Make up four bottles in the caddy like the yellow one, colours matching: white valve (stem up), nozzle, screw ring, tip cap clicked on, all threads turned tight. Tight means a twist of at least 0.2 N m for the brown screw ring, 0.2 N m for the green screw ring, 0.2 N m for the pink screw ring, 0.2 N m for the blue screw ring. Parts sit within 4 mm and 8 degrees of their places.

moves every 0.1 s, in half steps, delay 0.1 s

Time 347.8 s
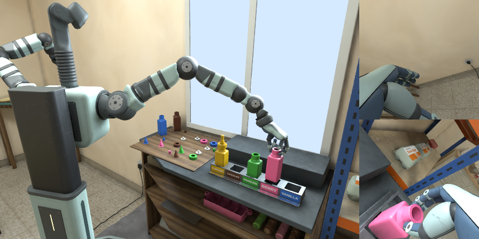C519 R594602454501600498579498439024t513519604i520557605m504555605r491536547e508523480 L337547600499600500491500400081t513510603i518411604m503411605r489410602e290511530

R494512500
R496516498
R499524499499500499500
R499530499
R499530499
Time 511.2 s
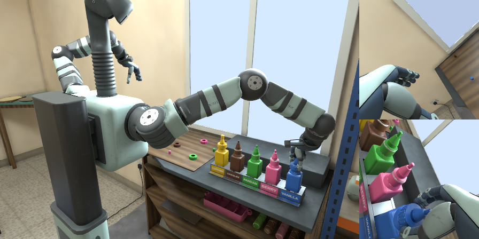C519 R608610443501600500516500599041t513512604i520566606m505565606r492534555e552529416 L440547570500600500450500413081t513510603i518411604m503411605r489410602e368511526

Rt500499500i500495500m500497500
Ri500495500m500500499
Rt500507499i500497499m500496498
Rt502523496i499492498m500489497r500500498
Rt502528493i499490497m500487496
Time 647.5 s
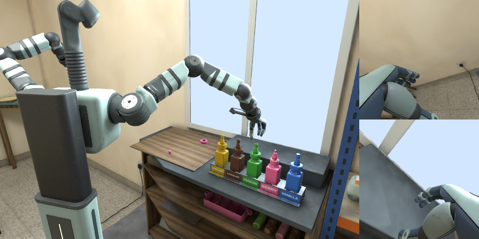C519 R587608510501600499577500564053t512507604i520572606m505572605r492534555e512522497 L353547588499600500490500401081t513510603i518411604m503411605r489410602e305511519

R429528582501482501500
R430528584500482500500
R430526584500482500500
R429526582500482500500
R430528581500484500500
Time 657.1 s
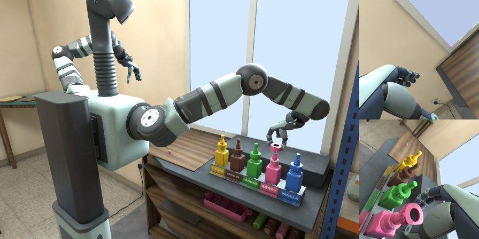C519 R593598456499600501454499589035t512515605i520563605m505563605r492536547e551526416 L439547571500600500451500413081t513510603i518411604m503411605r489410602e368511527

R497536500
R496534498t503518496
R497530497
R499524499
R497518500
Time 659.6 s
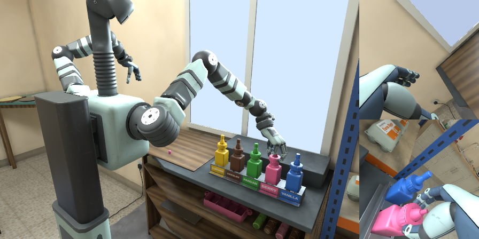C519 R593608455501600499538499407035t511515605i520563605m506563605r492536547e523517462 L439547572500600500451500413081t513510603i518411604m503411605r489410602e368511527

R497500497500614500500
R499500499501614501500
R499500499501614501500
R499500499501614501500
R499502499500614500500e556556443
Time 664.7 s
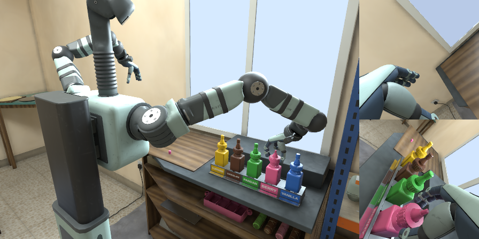C519 R593609456500600500453500588047t512509605i520569605m506569605r492534555e554531419 L439547571500600500451500413081t513510603i518411604m503411605r489410602e368511527

Rt500504500i500495500m500495500
Rt500504500i500495500m500495500
Rt500504500i500495500m500495500
Rt500499500i500501500m500495500
Rt500504499i500499499m500498499
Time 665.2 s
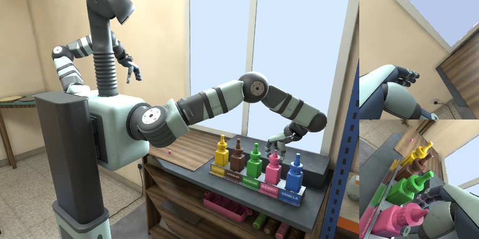C519 R593609456500600500453500588038t512512605i520563605m506562606r492534555e554531419 L439547571500600500451500413081t513510603i518411604m503411605r489410602e368511527

Rt501514498i499495499m500496498r500500498
Rt501518497i499492499m500494498
R497498500500514500500t501513498i499494500m500495499r500500497
R499500501500540500500t501514497i499492499m499493498
R499500501500568500500r500500498
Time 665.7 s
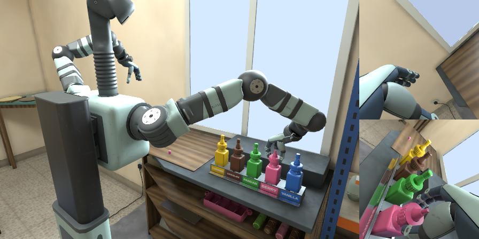C519 R593609456500600500465500594036t512514604i520563605m505562605r492534552e552527421 L439547571500600500451500413081t513510603i518411604m503411605r489410602e368511527

R499500499500594500500t502516497m500492498r500500498
R500500497499610499500t502518497i499492499m500492498r500500498
R502500496499616499500t502519496i499491498r500500498
R500502497500616500500t502521495i499490498m500491497r500500498
R500502497500614500500r500501498
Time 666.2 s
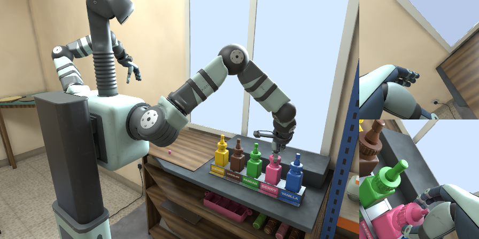C519 R594609455500600500559500581035t512514604i520562605m505562605r492534549e538509432 L439547571500600500451500413081t513510603i518411604m503411605r489410602e368511527

R499500496499614499500
R497500497499612499500r500501499
R499500499500610500500
R500500497500612500500
R500500497499616501500t503520496r499501499
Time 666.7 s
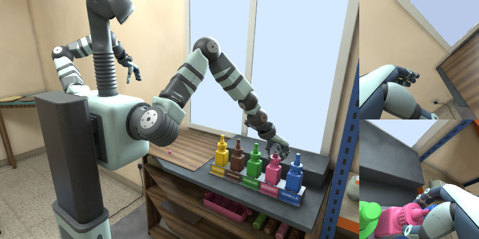C519 R593609454500600500600500492035t512515604i520562605m506562605r492535548e521508454 L439547572500600500451500413081t513510603i518411604m503411605r489410602e368511527

R500500497499618501500
R499500499499618499500
R497500497499616499500
R497500497500616500500
R497500497500616500500
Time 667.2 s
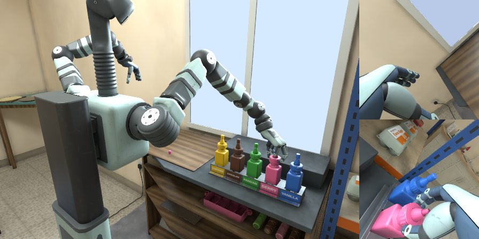C519 R593609454501600499540499408035t512514604i520562605m506562605r491536547e525519462 L439547571500600500451500413081t513510603i518411604m503411605r489410602e368511527

R497500497500616500500
R497500497500614500500
R496500498501614501500
R496500498501614501500
R497500500501614501500e558572454
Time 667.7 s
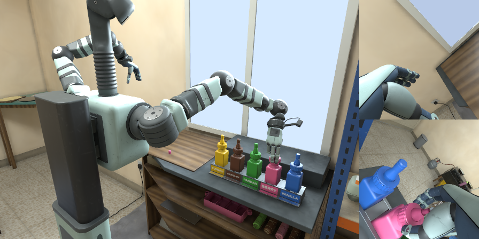C519 R593610454501600499438500422035t512514604i520562605m506562605r491536547e541539457 L439547571500600500451500413081t513510603i518411604m503411605r489410602e368511527

R496500501501616501500e553550440
R497500500501608501500e543532438
R497500500500590500500
R497500500500564500500t503521495
R497500500501532501500
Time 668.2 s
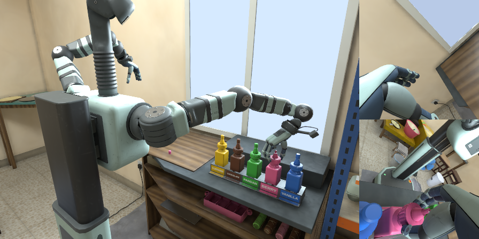C519 R593610454500600499400500499035t512514604i520562605m506562605r491536547e551547444 L439547571500600500451500413081t513510603i518411604m503411605r489410602e368511527

hold
R497500500500500500500
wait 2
Rt502513498i499494499m500495499
R497500500500502500500t500502500i500499500m500499500
R497498500500504500500t500499500i500501500m500501500
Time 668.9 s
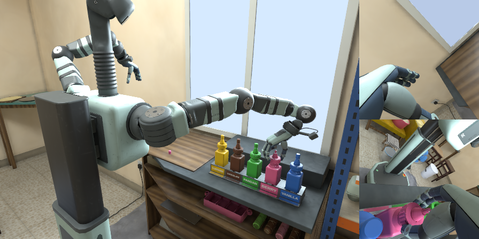C519 R593610454500600499400500503036t513514604i520563605m506562605r491536547e552547443 L439547571500600500451500413081t513510603i518411604m503411605r489410602e368511527

R496498498500498500500
R497498497501474499500t500500499i500501500m500501500
R497498497501444499500t500499500i500501500m500501500
R497498497500414500500t500496500i500504500m500504500
R497498497500394500500t500494500i500507500m500507500r500499503
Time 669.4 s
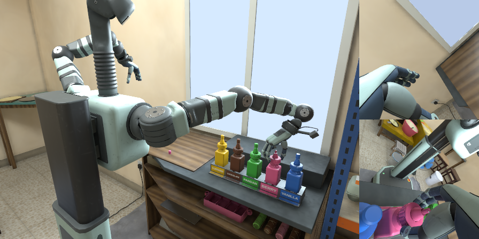C519 R593610454500600499403500476040t513511604i520565605m506564605r491536547e549544448 L439547571500600500451500413081t513510603i518411604m503411605r489410602e368511527

R497496497500386500500t500496500i500505500r501498505
R497496497500384497500t500499500r501498506
R499496496501386499500r500499505
R500496494500386500500
R502498496499386499500r500500502
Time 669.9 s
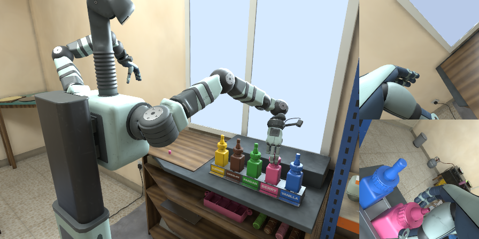C519 R593610454500600500474500403050t513508604i520570605m506570605r492534554e533528461 L439547571500600500451500413081t513510603i518411604m503411605r489410602e368511527

R501500499500386500500e427450530
R501500499500386500500
R503500497501386499500
R503500497501384499500
R501500499500384500500
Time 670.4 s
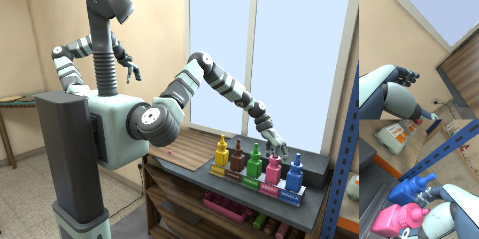C519 R593609454500600499573499432050t513508604i520570605m506570605r492534555e517515465 L439547572500600500451500413081t513510603i518411604m503411605r489410602e368511527

R501500499500384500500
R501500499503386500500e535474449
R501500499503388500500
R501500499501388499500
R503500500500388500500
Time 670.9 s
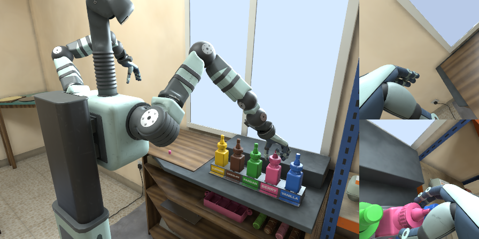C519 R593609455500600499595500530050t513508604i520570605m506571605r492534555e526508449 L439547571500600500451500413081t513510603i518411604m503411605r489410602e368511527

R503500500500386500500
R501500499501384501500
R499500499501382501500
R497500500501382501500
R496500501501384501500
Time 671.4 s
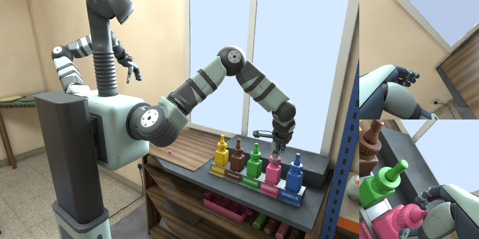C519 R594610455500600499521501598050t513508604i520570605m506571605r492534555e546519430 L439547571500600500451500413081t513510603i518411604m503411605r489410602e368511527

R496500498500400500500e552574444
R496500496501422499500e538560443
R497496497501456499500
R497496497
hold
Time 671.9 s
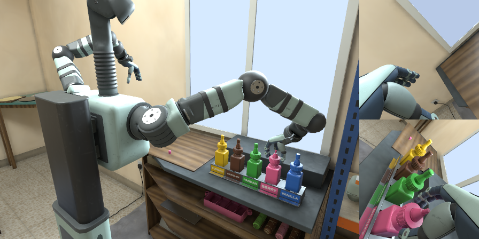C519 R593610456500600500454500589050t513508604i520570605m506571605r492534555e554531420 L439547571500600500451500413081t513510603i518411604m503411605r489410602e368511527

hold
hold
R499500499500500500500
Rt500504500i500497500m500497500
Rt500506500i500495500m500495500
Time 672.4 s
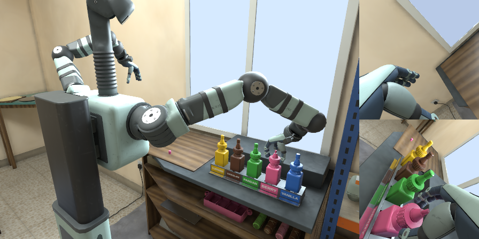C519 R593610456500600500454500589050t513508604i520570605m506570605r492534555e554531419 L439547571500600500451500413081t513510603i518411604m503411605r489410602e368511527

Ri500495500
Rt500505500i500495500m500495500
Rt500504500i500495500m500495500
Rt500499500i500498500m500495500
Ri499500500m500498500
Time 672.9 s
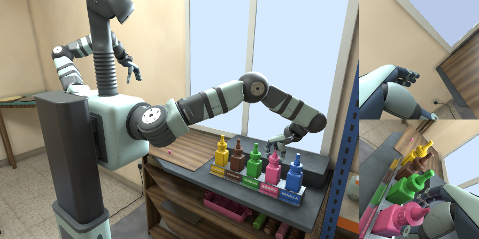C519 R593610456500600500454500589038t513513604i520564606m506563605r492534555e554531419 L439547571500600500451500413081t513510603i518411604m503411605r489410602e368511527

Rt500508499i499496499m500498499
Rt501518497i499492498m499495498r500500498
Rt501515498i500494499m500496499
R497498500500512500500t501514498i499493499m500495499r500500497
R497500500501540501500t501515498i499492499m500494499
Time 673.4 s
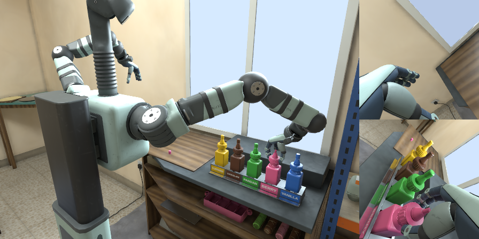C519 R593610456500600500454500589036t513514604i520563605m505562605r492534554e554531419 L439547571500600500451500413081t513510603i518411604m503411605r489410602e368511527

R497500500501570501500t501515497m500494498r500500498
R499500499500594500500t502517497m500493498r500500498
R500500497499610499500t503519496i499491498m500492497r500500498
R500500497497614500500t503521495i499490498m499491497r500500498
R500500497497614500500r500501498
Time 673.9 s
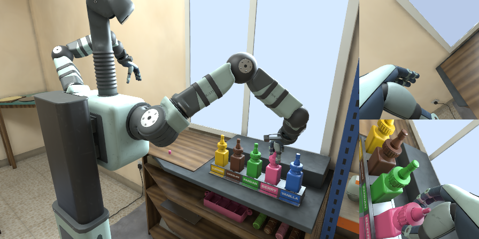C519 R594610455500600500531500595035t512514604i520562605m506562605r492534550e541512428 L439547571500600500451500413081t513510603i518411604m503411605r489410602e368511527

R500500497499614499500r500501498
R500500497499614499500t504521495i498490498
R499500499499612499500
R499500499500612500500r500501499
R499500499500614500500
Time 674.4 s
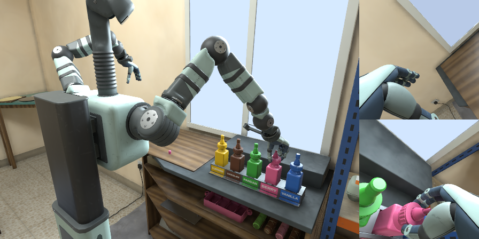C519 R593610454500600499598500522035t513515604i520563605m505562605r492535548e525506449 L439547571500600500451500413081t513510603i518411604m503411605r489410602e368511527

R500500497499614499500
R500500497499616499500
R499500499500618500500
R499500499500616500500
R499500496500616500500t501521495i499489498
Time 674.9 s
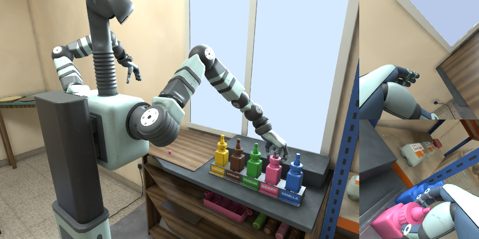C519 R593610454500600499574500433035t513515604i520563605m505562605r492536547e521514460 L439547572500600500451500413081t513510603i518411604m503411605r489410602e368511527

R497500497500616500500
R496500498499616501500
R494502497499616501500
R496502498500614500500
R497500500500614500500
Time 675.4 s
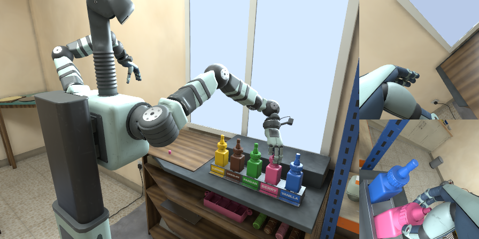C519 R593611454501600499465499406035t512515604i520563605m505562605r492536547e539535459 L439547571500600500451500413081t513510603i518411604m503411605r489410602e368511527

R497500500501614501500e556570454
R496500498501614501500e553546437
R496500498501606501500
R497500500501590501500
R497500500500564500500e520518468
